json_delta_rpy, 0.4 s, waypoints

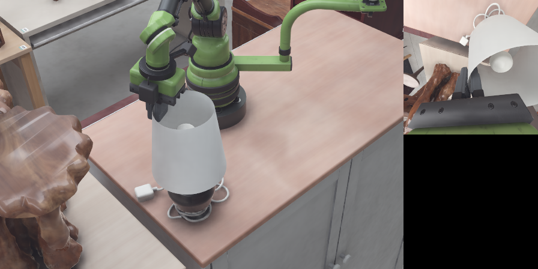R 346 -78 275, -4 -11 -99, 33 94 -12, 6. Camera 1213 123 978, -75 -10 -66, -8 99 -5

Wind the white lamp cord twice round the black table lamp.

{"arm": {"position": {"x": 53.3, "y": 6.6, "z": -0.3}, "rotation": {"roll": -0.2, "pitch": -0.2, "yaw": 53.1}, "grip": 0.05}}
